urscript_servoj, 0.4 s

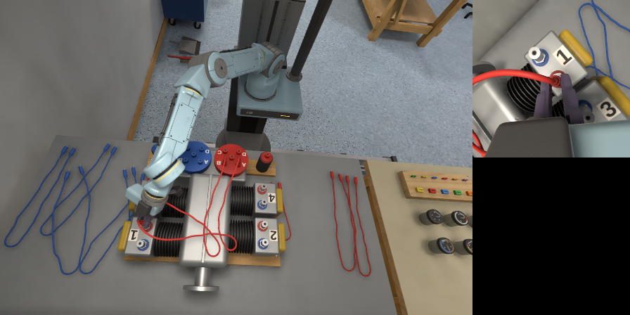R joints 42 62 40 52 -67 46 18, 772 -374 199, 55 -32 -77, -50 -87 0, 13. Torso joints 576. Base. Camera 901 -174 883, -47 7 -88, -4 99 10
servoj([0.7328, 1.0794, 0.6990, 0.9014, -1.1693, 0.8108, 0.3084])
rq_move(210)
set_torso([0.576])
set_base([0.000, 0.000, 0.0000])

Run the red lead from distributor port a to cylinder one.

servoj([0.7342, 1.0766, 0.6971, 0.9085, -1.1723, 0.7998, 0.3199])
rq_move(157)
